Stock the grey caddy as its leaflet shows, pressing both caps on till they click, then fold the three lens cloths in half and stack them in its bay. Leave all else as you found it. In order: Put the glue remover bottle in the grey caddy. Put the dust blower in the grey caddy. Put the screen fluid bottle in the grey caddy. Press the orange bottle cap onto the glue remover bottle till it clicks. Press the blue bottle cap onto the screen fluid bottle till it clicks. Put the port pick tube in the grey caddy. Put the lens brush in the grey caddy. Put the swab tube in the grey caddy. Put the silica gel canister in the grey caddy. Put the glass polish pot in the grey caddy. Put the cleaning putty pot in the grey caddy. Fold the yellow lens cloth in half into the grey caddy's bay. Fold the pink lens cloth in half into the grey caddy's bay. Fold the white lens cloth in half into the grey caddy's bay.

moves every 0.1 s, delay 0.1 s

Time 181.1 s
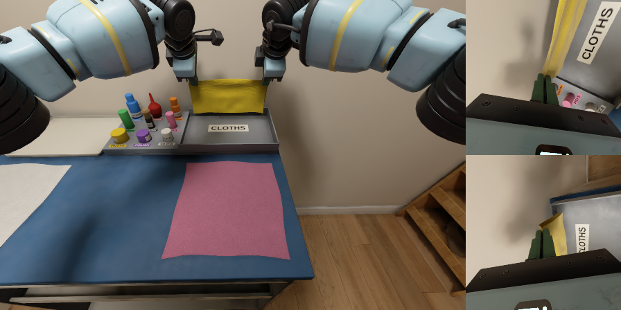C546 R524563387500584554500554416002e567524293 L469564387500584554500554416002e425529294 E500545

R500515493 L500515493
R500513489 L500513489
R500511486 L500511486
R500509485 L500510484
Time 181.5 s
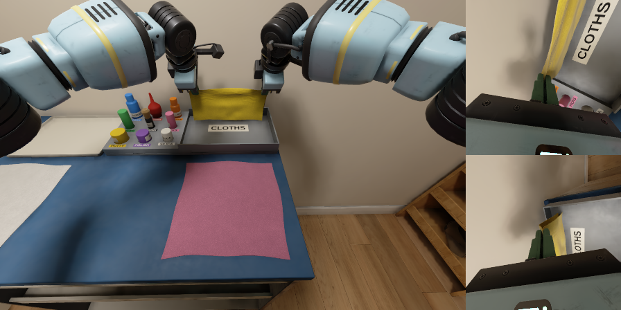C546 R524570384500584555500555416002e572526293 L469570384500584555500555416002e420530294 E500545

R500508484e513494496 L500509484
R500508484 L500509484
R500509485 L500509485
R500510486 L500510486
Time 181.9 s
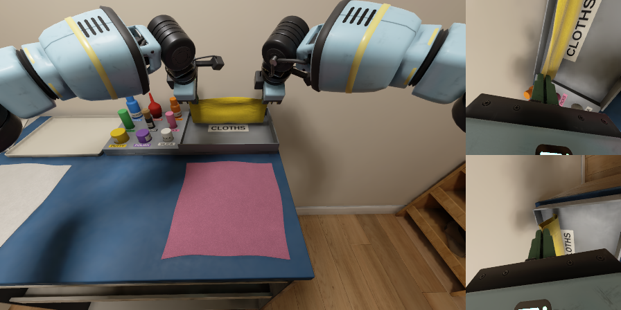C546 R524574377500583555500555417002e578524292 L470574377500584555500555416002e414532293 E500545

R500510486 L500510486
R500511486 L500511486
R500512487 L500512487e493500498
R500512488 L500512487
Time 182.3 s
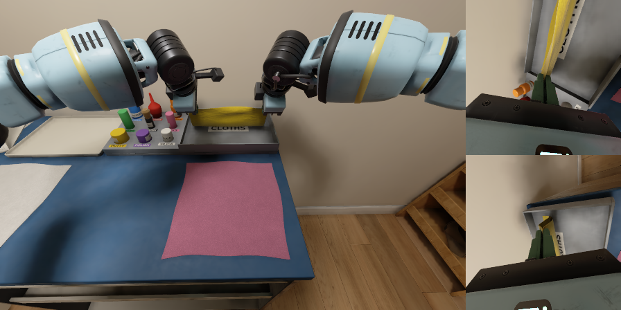C546 R524578371500583555500555417002e582524291 L470579371500584555500555416002e409533292 E500545

R500513488 L500512488
R500514488 L500514489499500500500
R500514489 L500514489
R500514490 L500514490
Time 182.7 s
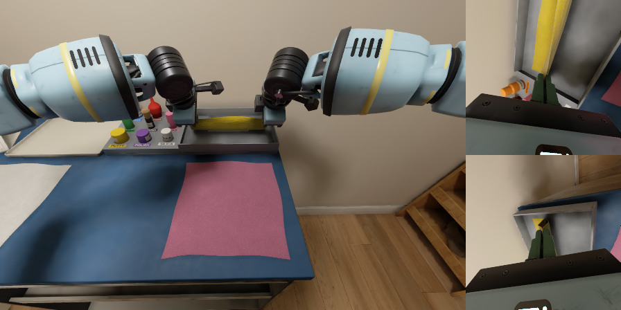C546 R524584365500583555500555417002e585525290 L470584366500584554500554416002e406534291 E500545

R500515491 L500515491
R500516492 L500515492
R500514493 L500514493
R500512494 L500513494
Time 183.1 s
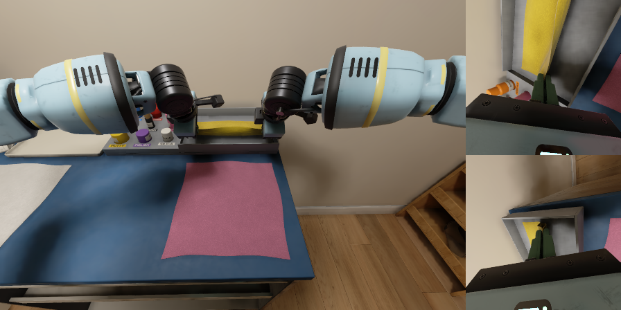C546 R524590361501584555500555416002e587528290 L469590362500584554500554416002e404537290 E500545

R500509496 L500509496
R500505498 L500505497
R500502499 L500502499
hold
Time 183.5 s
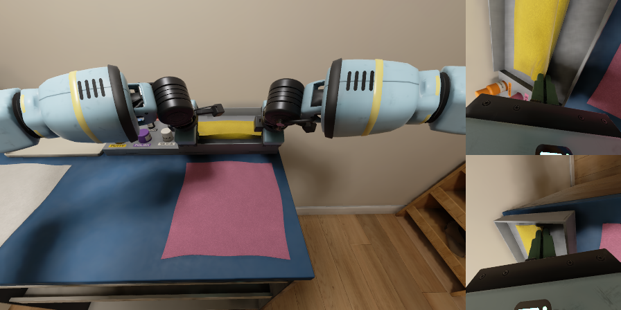C546 R524594359501584555500555416002e588529290 L470595360500584554500554416002e403539290 E500545

hold
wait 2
R500499500500500500516 L500500500500500500516
hold
hold
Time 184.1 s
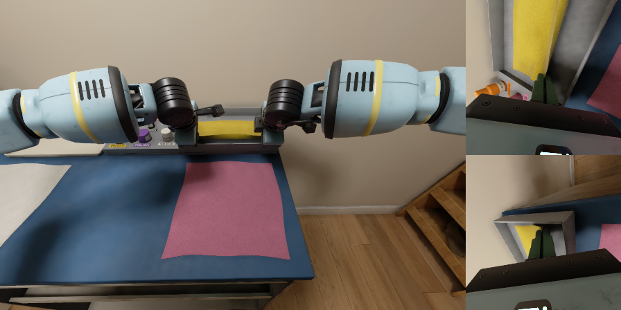C546 R524594359501584555500555416007e588529290 L469595360500584554500554416004e403539290 E500545

hold
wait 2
R500499499 L500499499
R500498497 L500497497
R500495494 L500495494501500500500
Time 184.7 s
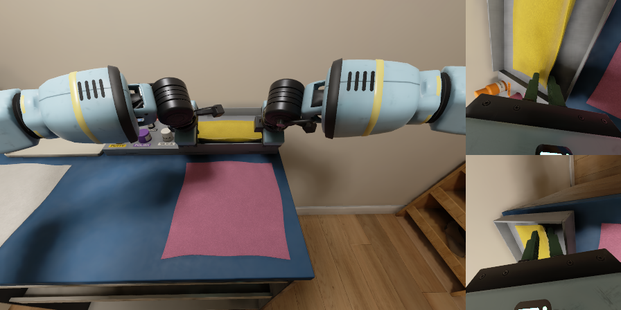C546 R524594359501584555500555416018e588529290 L470595359500584554500554416018e403539290 E500545

R500493491499499501500 L500493491
R500491490e504491496 L500491490e497492496
R500490492 L500490491e496490497
R499489493 L500490493
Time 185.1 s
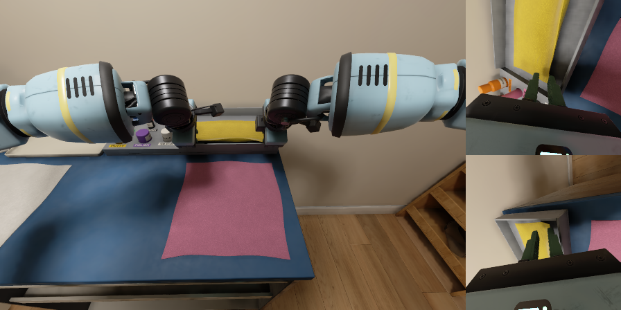C546 R524591356499584554500554416018e590527289 L470592356500584555500555416018e401537289 E500545

R500489493 L500489494
R500488494 L500488494
R500488494 L500488494
R500490495 L500490495
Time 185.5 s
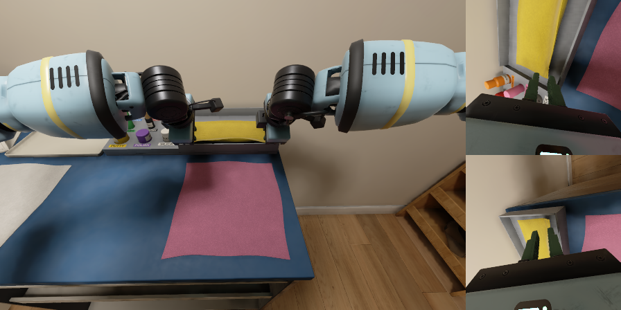C546 R524586352499584554500554416018e591524288 L469586353500584555500555416018e400534288 E500545

R501492496 L500493496
R500495498 L500495497
hold
hold
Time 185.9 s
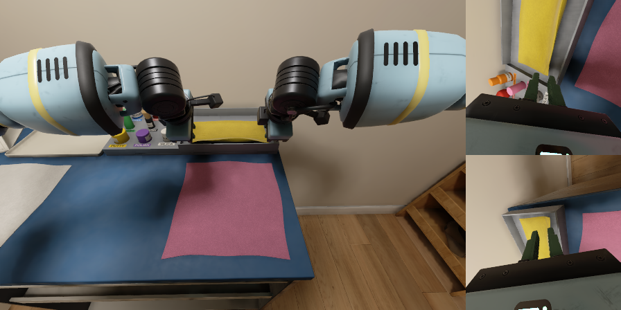C546 R524583351499584554500554416018e592522287 L469583351500584555500555416018e399532288 E500545

hold
R500497495498500500500 L500497495498500500500
R501493488496500500505 L500493489496500500505
R501487479494501499500 L500488480494500500500
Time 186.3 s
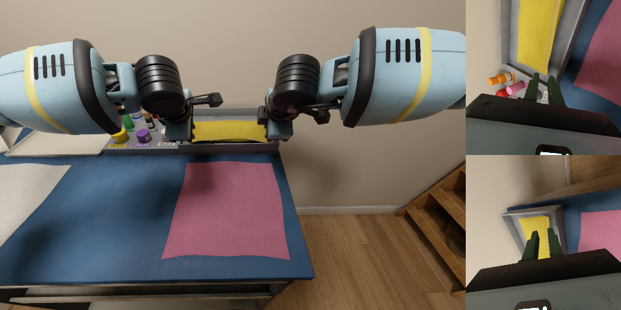C546 R524582349499585552500552415018e592522286 L469582350500585553500553415020e399532287 E500545

R500485471491501499506 L500485471491500500506
R500490464488500500500 L501490464488500500500e497490496
R502500460486500500506 L501499461486500500506e498493497
R503507459485500499500e506496496 L501506461485500500500e497498497
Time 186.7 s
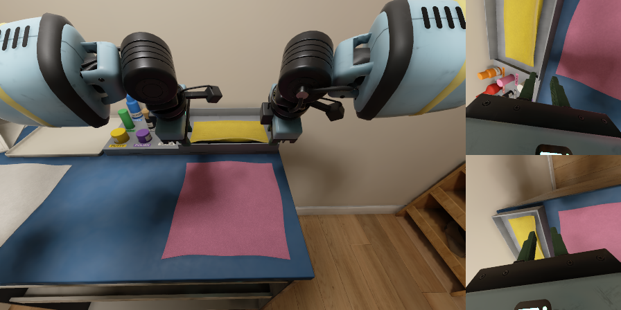C546 R524577336500592539500539408035e594518284 L470578336500592540500540408035e397528286 E500545

R502510459485500499506e505499497 L501510460484500500506e497502500
R502512459484500500500e506503498 L501512459484500500500e498505501
R502513459484500500505 L502512460484500500505e498504500
R502516462485500500500 L502515464485500500500
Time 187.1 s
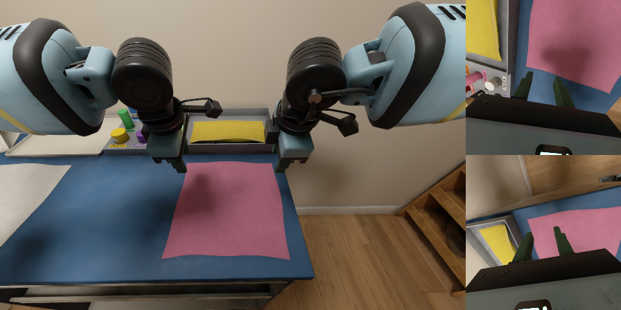C546 R525581318500598518500518402046e597518283 L470582319500598518500518402046e396529285 E500545

R502521468487500500500 L501520469487500500500
R501528478491500500500 L500527479491500500500
R500531488495500500500 L500531489495500500500
R500525494 L500526494
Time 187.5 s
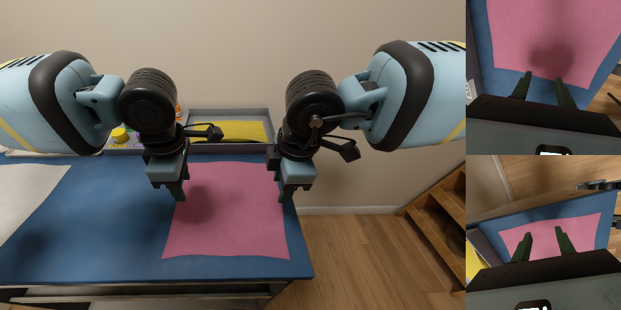C546 R526592305500600501500501400046e599523284 L471592307500600502500502400046e395533286 E500545

R500515498499500500500 L500515497499500500500
R500507499 L500506499
hold
hold
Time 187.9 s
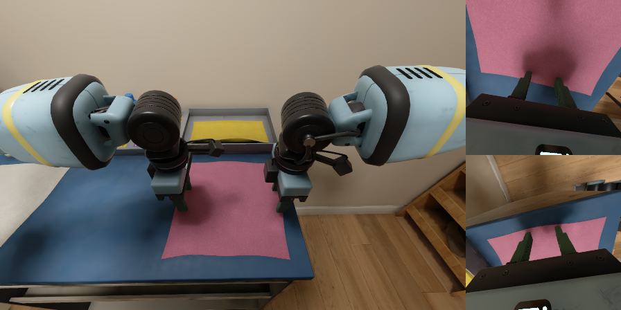C546 R526598304500600500500500400046e598527285 L471598306500600500500500400046e395538286 E500545

L500500500
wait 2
R500501500 L500501500
R500502500 L500502500
R500503500 L500503500
R500503500 L500503500
R500503500 L500503500
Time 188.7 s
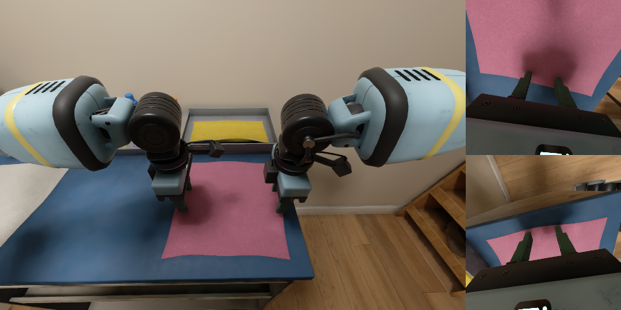C546 R526598304500600500500500400046e598527285 L471599306500600500500500400046e395538286 E500545

R500503500 L500503500
R500503500 L500503500
R500503500 L500503500
R500503500 L500504500
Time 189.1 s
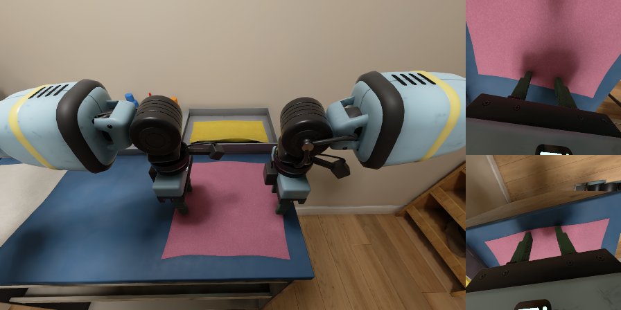C546 R526600304500600500500500400046e598528285 L470600306500600500500500400046e395539286 E500545

R500503500 L501504500
R500503500 L501503500
L500503500
hold
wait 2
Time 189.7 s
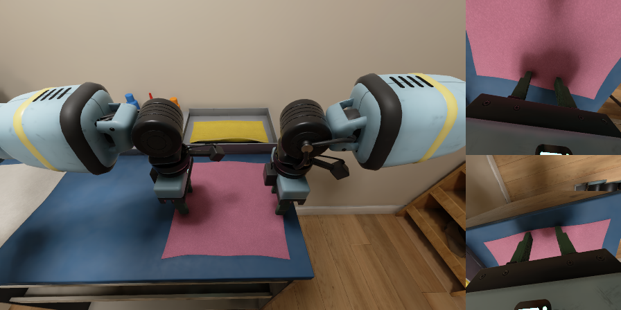C546 R526600304500600500500500400046e598528286 L470601306500600500500500400046e395539287 E500545

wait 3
R500503500500500500493 L500504500500500500492
L500503500
hold
hold
R500503501500500500495 L500503501500500499495
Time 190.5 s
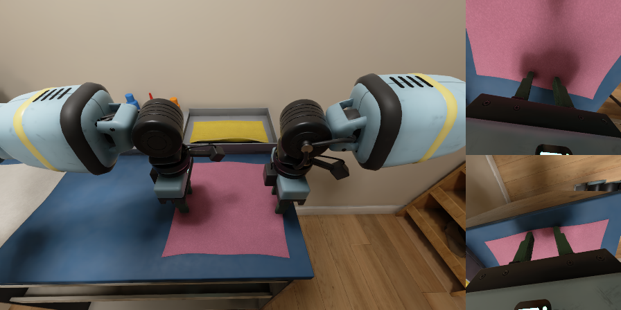C546 R526600304500600500500500400040e598528286 L471601306500600500500500400039e395539287 E500545

hold
hold
hold
R500503501501501500493 L500503501500500500494
hold
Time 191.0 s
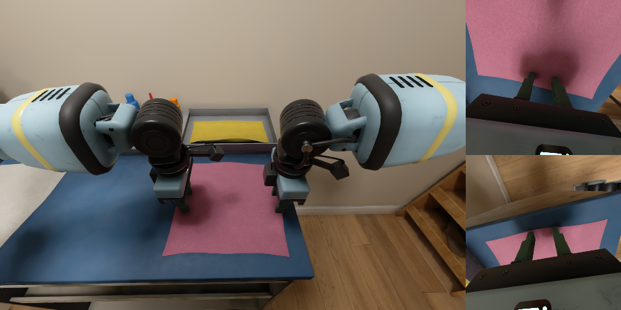C546 R526600304500600499500499400035e598529286 L471601306500600500500500400035e395540287 E500545

R500503501500500500500
L500504501
R500502501500500500495 L500504501500500500495
R500503501 L500503501
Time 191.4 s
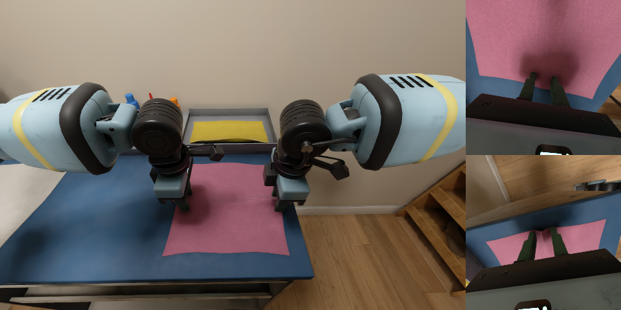C546 R526600304500600500500500400029e598528286 L471601306500600500500500400029e395540287 E500545

hold
hold
R500503501500500500494 L500503500500500500493
hold
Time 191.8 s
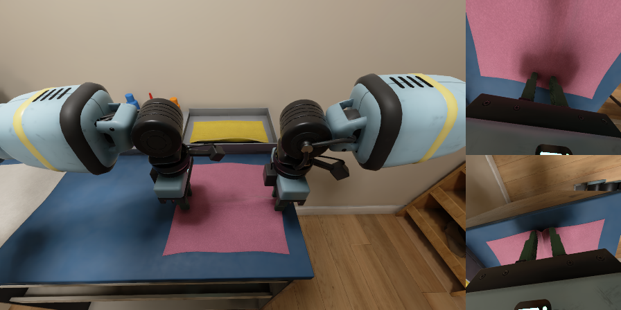C546 R526600304500600500500500400019e598529286 L471601306500600500500500400019e395540287 E500545

hold
hold
R500503501501500500495 L500504500500500500495
hold
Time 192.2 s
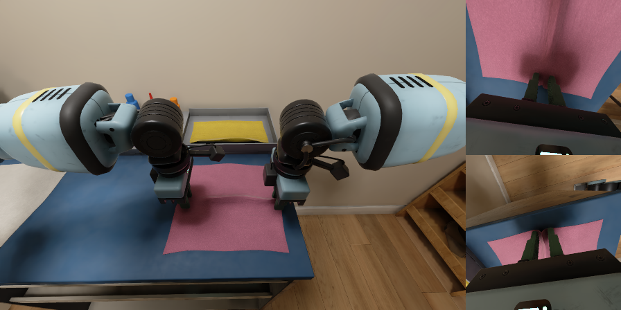C546 R526600304500600500500500400015e598529286 L471601306500600500500500400015e395540287 E500545

hold
L500503501
R501503502500500500495 L500503501499500500495
hold
hold
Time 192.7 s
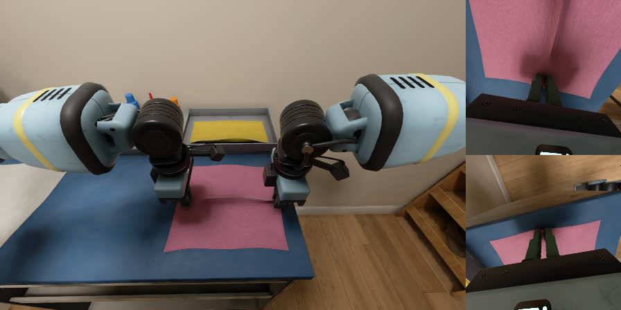C546 R526600304500600500500500400010e598529286 L471601306500600500500500400010e395540287 E500545

hold
R501503501500501500497 L499504500500500500497
hold
R501503501500500499503 L499503500
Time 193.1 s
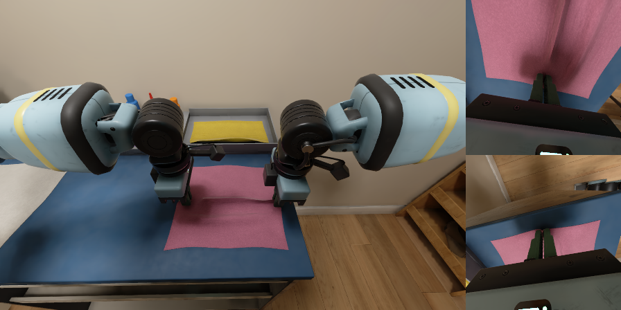C546 R526600304500600500500500400004e598529286 L471601306500600500500500400005e395540287 E500545

hold
R501503501500500500495
hold
L499504500
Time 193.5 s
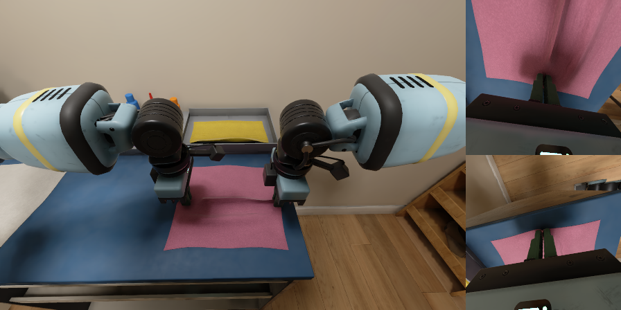C546 R526600304500600500500500400003e598529286 L471601306500600500500500400005e395540287 E500545

hold
hold
L499503500
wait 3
L499504500
hold
hold
R501504501 L499503500
hold
L499504500500500500495
R501503501
L499503500
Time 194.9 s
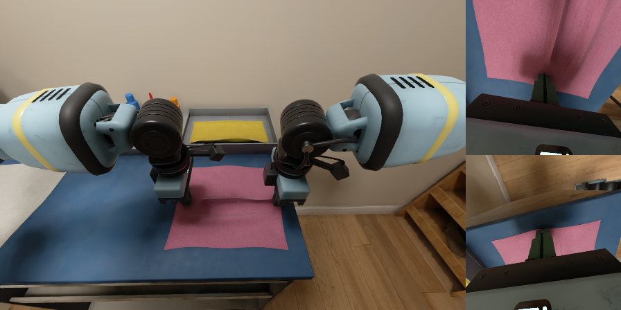C546 R526600304500600500500500400002e598529286 L471601306501600501500501400002e395540287 E500545

hold
hold
L499504500
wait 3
L499503500
hold
hold
R501501501 L499501500
R501498500 L499498500
R500491500 L499491500
R500484500 L499484500
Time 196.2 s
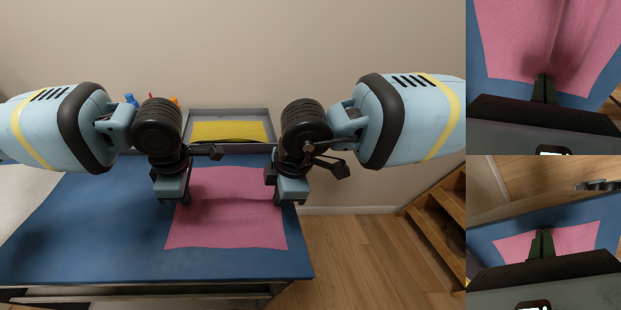C546 R526600304500600500500500400002e599528285 L471600306501600500500500400002e395540286 E500545

R501478500 L500479500
R501475500 L500475500
R500473500500500499500 L500473500499500501500
R500472500 L500472500
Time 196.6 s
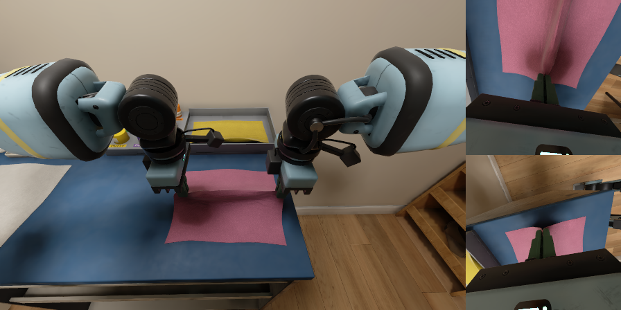C546 R526590304500600500500500400002e599525284 L471590306501600500500500400002e395536286 E500545

R500473500e499484495 L500472500e502483498
R500473500 L500472500
R500472500 L499472500
R500472500 L499473500
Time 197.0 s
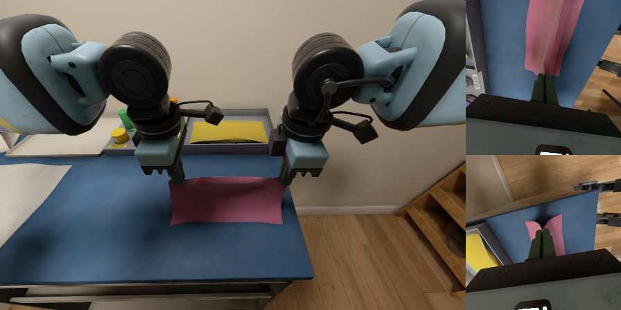C546 R526578304500600500500500400002e599518282 L471578306500600500500500400002e396529285 E500545

R500472501 L500473501
R500473501 L500473501
R500473503 L500472503e505483497
R500474507 L500474507
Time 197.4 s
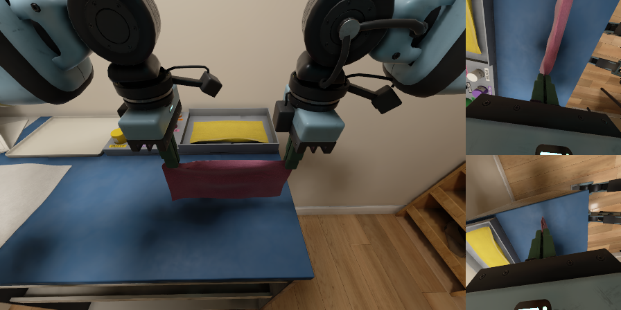C546 R525565305500600500500500400002e598514280 L471566306500600499500499400002e397524284 E500545

R500476513502500500500 L500477513502500501500
R499481519504500500500e493490498 L499481520504500501500
R499487525506500499500 L499487524506500500500
R499492528507500499500 L499492527507500500500
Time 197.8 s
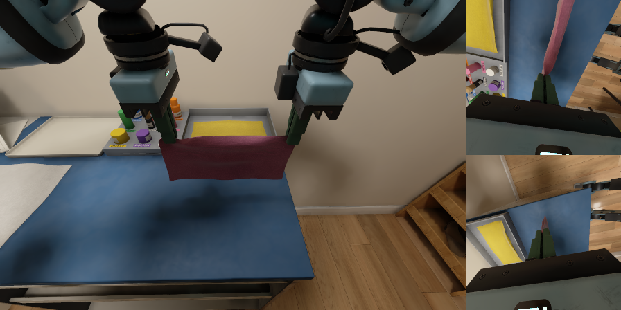C546 R525555311500600504500504400002e596509279 L471556313499600503500503400002e400518284 E500545

R499496530507500500500 L499496529507500500500
R500499530507500500500 L499499529506501500500
R500500530507500500500 L499501529506501500500
R499501530506500500500 L499501529507500500500e506498502
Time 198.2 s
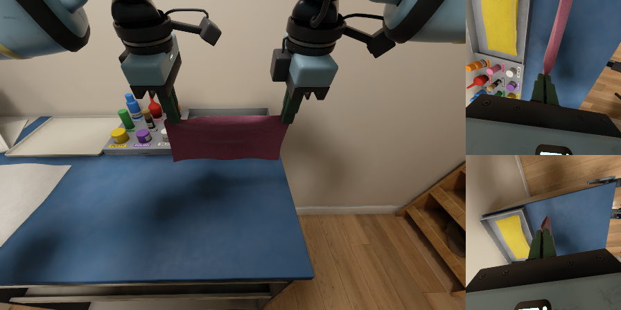C546 R525554322501599512500512401002e592509281 L470554324500599511500511401002e402518285 E500545

R499500529506500500500 L499500529507500500500
R499500529507500500500 L499500529506500500500
R499500529507500500500e491500504 L499501529506500500500
R499501530506500500500e490500504 L499501529507500500500
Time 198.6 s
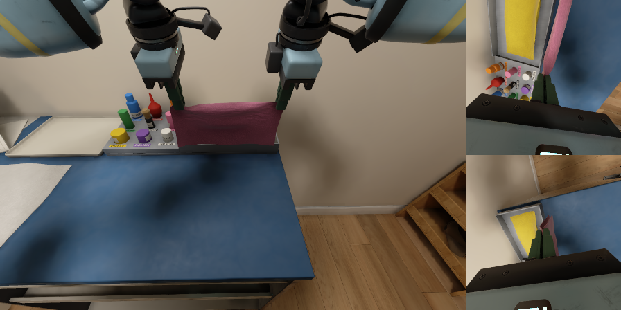C546 R524554337501597522500522403002e589511283 L470555338500598521500521402002e405519286 E500545

R499501530506500500500 L499501529507500500500
R500502529506500500500 L499501529506500500500
R500502529507500500500 L499502529506500500500
R500502529507500500500 L500503529507500500500
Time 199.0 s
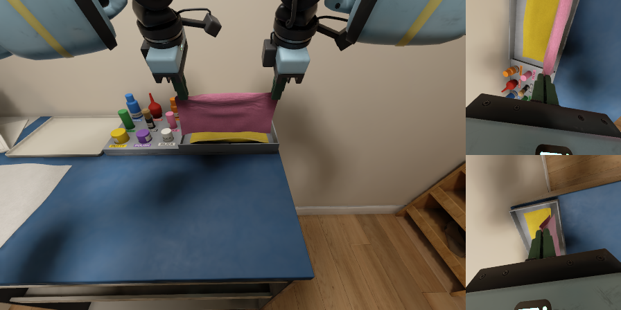C546 R524555350501595531500531405002e584512285 L470555351500595530500530405002e409520288 E500545

R500502530507500500500 L500503529507499500500
R499503530506500500500 L499503529507499500500e511500504
R500504529506500500500 L499503529507500500500
R500504529507500500500 L500503529506500500500
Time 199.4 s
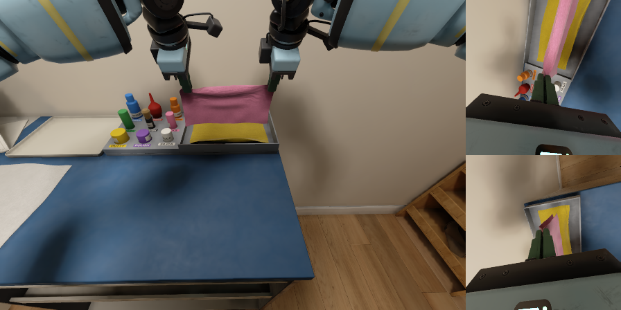C546 R524556363501592539500539408002e579515288 L469557364500592539500539408002e413521290 E500545

R500503529507500500500 L500504529506500500500
R500504528506500500500 L500504529507500500500
R500504528506500500500 L500504529507500500500
R500503527506500500500 L500503527506500500500
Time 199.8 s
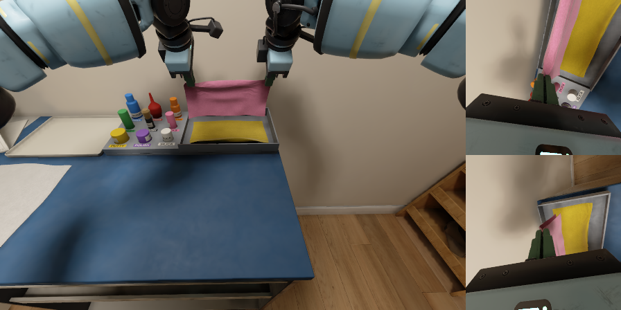C546 R524558376500588547500547412002e574518291 L470559377500588547500547412002e419524292 E500545

R500503523506500500500 L500503523505500500500
R500502518505500500500 L500502518505500500500
R500501512 L500501512
R500501507502500500500 L499501507502500500500
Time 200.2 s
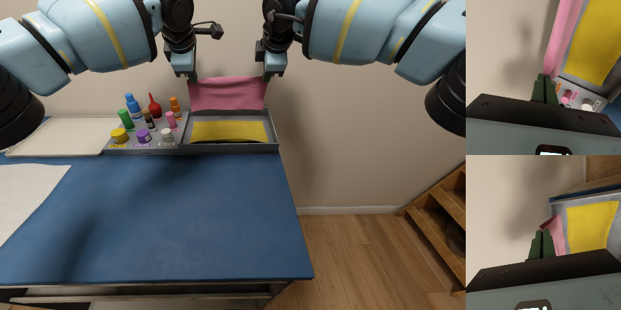C546 R524559385500584554500554416002e568522292 L470560386500585553500553415002e425527294 E500545

R500500503 L499500503
L500500501
hold
hold
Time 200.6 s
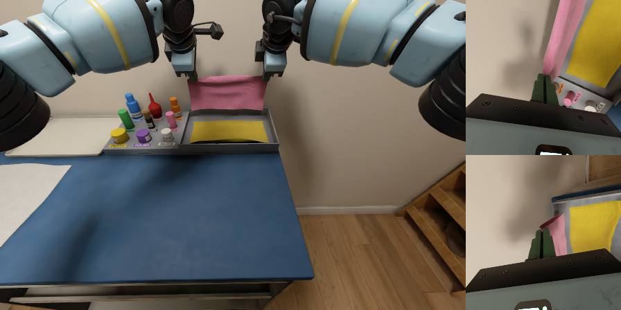C546 R524559386500584555500555416002e567522293 L469560387500584554500554416002e426527294 E500545

hold
hold
hold
hold
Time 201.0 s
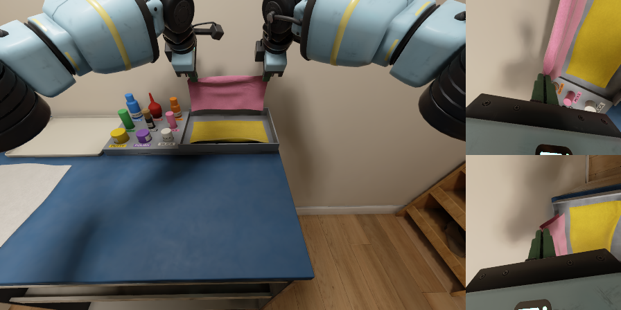C546 R524559386500584555500555416002e567522293 L470560387500584554500554416002e426527294 E500545

hold
hold
hold
hold
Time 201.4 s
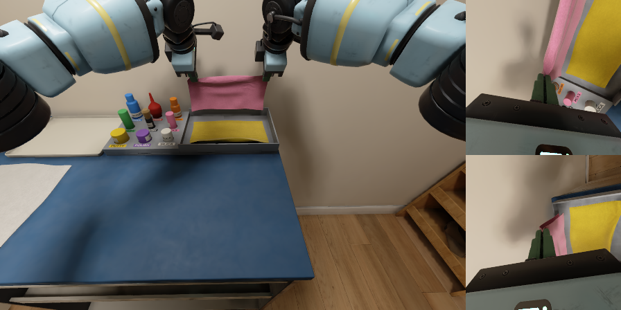C546 R524559386500584555500555416002e567522293 L470560387500584554500554416002e426527294 E500545

hold
R500502500 L500502500
R500504499 L500504499
R500508498 L499507498
R500512497 L499510497
R500515496 L500513496e492501499
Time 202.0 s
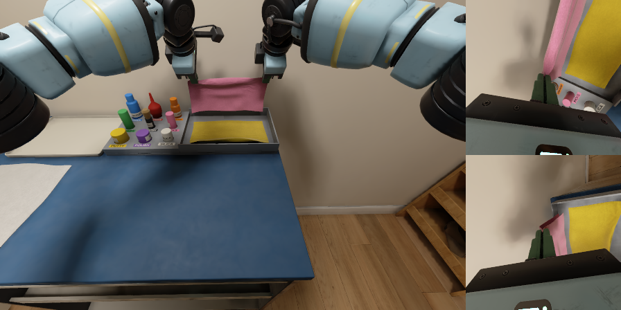C546 R524561386500584555500555416002e568523293 L469562387500584554500554416002e425528294 E500545

R501515495 L500514495501500500500e490501499
R501514493e510501499 L500513492
R500513490e511498498 L499513489
R500511488 L500512487
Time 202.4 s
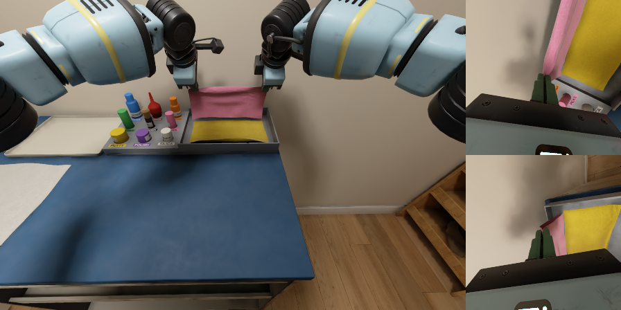C546 R524567383500584555500555416002e571524293 L469567384500584555500555416002e421529294 E500545

R500511486 L499512487
R501509486 L500509486
R500509486 L500509486
R500509486 L499510486
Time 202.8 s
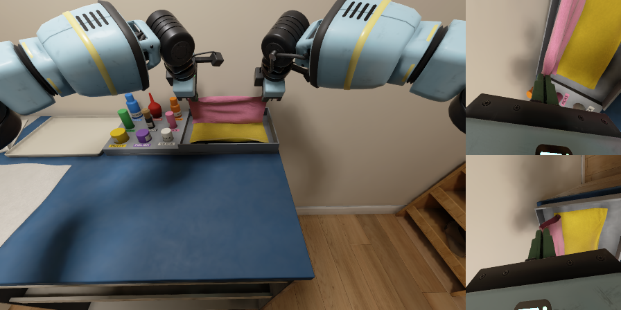C546 R524572378500584555500555416002e577524292 L470572378500584555500555416002e415530293 E500545

R500509486 L500510486
R500510487 L500510486
R500511487 L500511487
R501511487 L499512488
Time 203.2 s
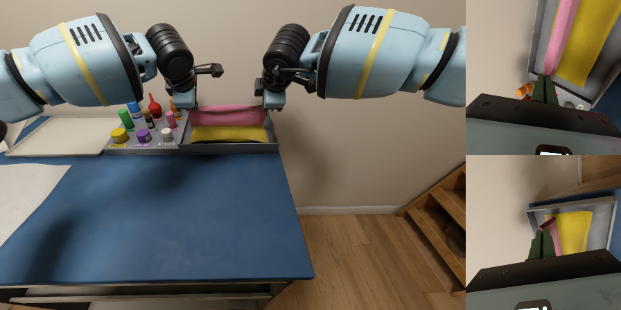C546 R524576372501584555500555416002e581524291 L469577372500584555500555416002e410532292 E500545

R500511488 L500512488
R500512489 L500512488
R501513489 L500512489
R500514489 L500513490
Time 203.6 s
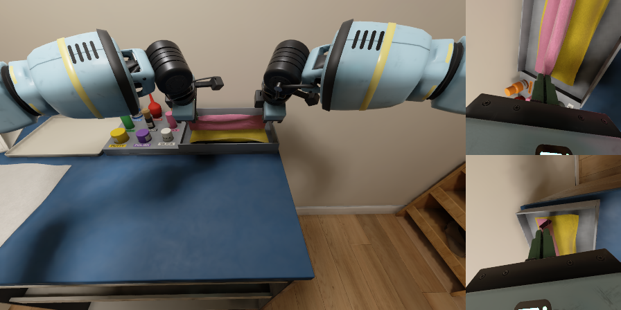C546 R524581366501584555500555416002e585525290 L469582367500584555500555416002e406534291 E500545

R500514490 L500514490
R500514491 L499515491
R500514492 L499514492
R501514493 L500513493499500501500
